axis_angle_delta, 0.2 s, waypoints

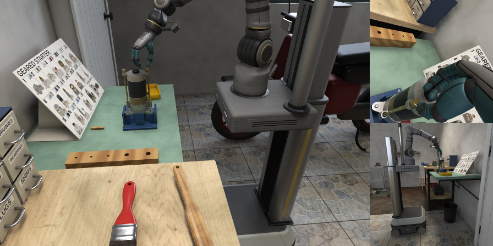R 462 1 1060, -1 -1 -100, 86 50 -1, 17, tips 13 25 104, 20 57 105, 5 52 104. Base. Camera 406 919 1379, -8 -84 -53, -100 10 0

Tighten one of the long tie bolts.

position: -0.8 0.1 0.1; rotation: 0.02 -0.02 1.00 27.3; gripper: 0.7; thumb: 0.1 1.0 -0.3; index: 0.0 -0.7 -0.1; middle: 0.0 -0.4 -0.1
base: 0.0 0.0 0.0
